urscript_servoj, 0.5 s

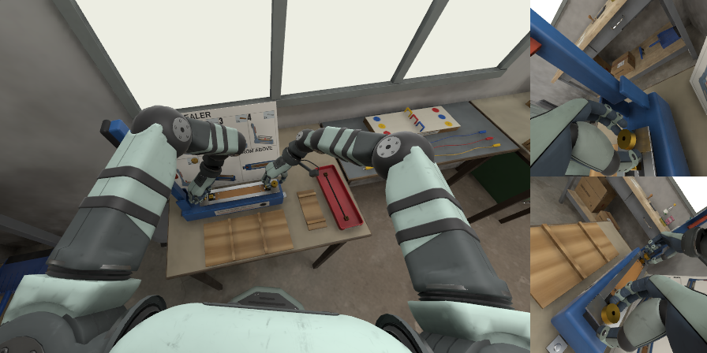R joints 93 4 36 59 2 -48 -109, 523 -4 105, 0 0 -100, -34 94 0, 30, tips 12 18 104, 20 61 105, 5 61 105, -9 34 55. L joints 100 -1 23 70 67 -46 105, 456 241 107, 0 1 -100, 74 -67 -1, 31, tips 13 -17 104, 20 -61 105, 6 -61 105, -8 -33 55. Torso joints 839. Base. Head 4 57. Camera 127 4 759, 54 4 -84, 7 -100 0
servoj([1.6248, 0.0678, 0.6367, 1.0222, 0.0398, -0.8379, -1.9003]) # right
rq_move(160) # right
set_thumb([0.012, 0.018, 0.104]) # right
set_index([0.020, 0.061, 0.105]) # right
set_middle([0.005, 0.061, 0.105]) # right
set_ring([-0.009, 0.034, 0.055]) # right
servoj([1.7434, -0.0255, 0.3958, 1.2254, 1.1646, -0.8033, 1.8363]) # left
rq_move(156) # left
set_thumb([0.013, -0.017, 0.104]) # left
set_index([0.020, -0.061, 0.105]) # left
set_middle([0.006, -0.061, 0.105]) # left
set_ring([-0.008, -0.033, 0.055]) # left
set_torso([0.839])
set_base([0.000, 0.000, 0.0000])
set_head([0.0694, 0.9939])

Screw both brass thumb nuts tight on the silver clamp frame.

servoj([1.5489, -0.0621, 0.5331, 0.7516, -0.0416, -1.1519, -2.0569]) # right
rq_move(202) # right
set_thumb([0.012, 0.025, 0.104]) # right
set_index([0.020, 0.056, 0.105]) # right
set_middle([0.005, 0.053, 0.105]) # right
servoj([1.6759, 0.0037, 0.3999, 1.0499, 1.2263, -0.9843, 1.9374]) # left
rq_move(201) # left
set_thumb([0.013, -0.028, 0.104]) # left
set_index([0.020, -0.055, 0.105]) # left
set_middle([0.005, -0.055, 0.105]) # left
set_base([0.000, 0.000, 0.0002])
